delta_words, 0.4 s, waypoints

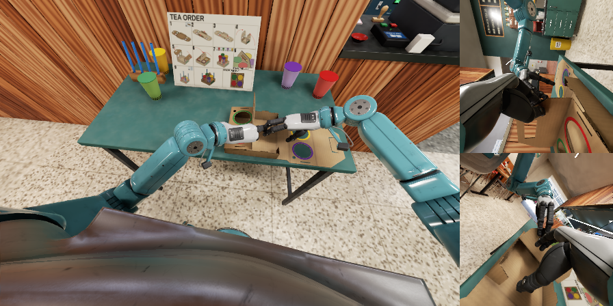R 170 435 328, -36 91 18, -93 -38 5, 83, tips 15 -2 125, 21 96 125, 4 96 126. L 76 404 320, 39 65 65, -91 37 18, 0, tips 15 -38 124, 21 -48 125, 4 -51 125. Base. Camera 533, 0 86 51, 100 0 0

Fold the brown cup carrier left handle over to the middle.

R right 1 down 7 near 39 tipaway 2 ccw 16 tipright 1 close 1t500500501i500500500m500500500 L right 1 down 3 away 1 tipaway 0t509463479i497526485m502517489
